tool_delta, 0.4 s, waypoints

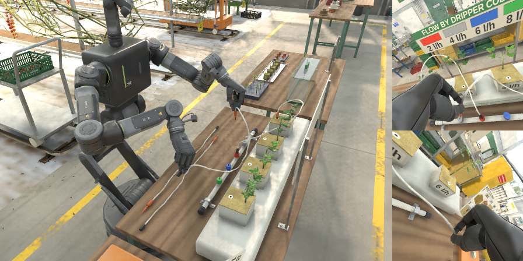R -62 733 837, -22 94 -27, 64 -7 -77, 0, tips 15 39 125, 16 57 127, 6 44 68, -10 41 60, -22 40 55. L 165 643 1133, 2 96 -27, -98 7 17, 0, tips 15 -39 125, 16 -56 126, 7 -44 68, -10 -41 60, -22 -40 55. Base. Camera 917, -1 56 83, 100 1 0

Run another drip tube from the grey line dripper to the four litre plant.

R500535407501553514501t501510497i502489496m500500500r500500500l500500500 L581487515500522493500t501491497i501510497m500500500r500500500l500500501 B500500500
